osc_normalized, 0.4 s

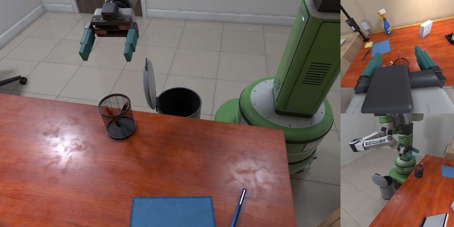R 500 423 969, -8 96 -27, 100 8 -3, 94. Camera 245 859 1278, 17 -66 -73, -98 -21 -4

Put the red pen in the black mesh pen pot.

done
